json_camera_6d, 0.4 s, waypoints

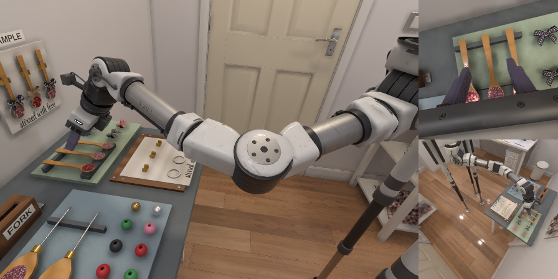R -345 -3 614, -60 62 51, 13 -56 82, 58. Base. Camera 452, 7 -82 -57
{"arm": {"position": [-0.345, -0.003, 0.614], "rotation": [-0.793, -0.554, -0.252, 0.126, -0.555, 0.822], "gripper": 0.058}, "base": [0.000, 0.000, 0.000]}

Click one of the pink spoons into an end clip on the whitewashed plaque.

{"arm": {"position": [-0.364, 0.028, 0.640], "rotation": [-0.791, -0.557, -0.252, 0.132, -0.558, 0.819], "gripper": 0.020}, "base": [0.000, 0.000, 0.000]}
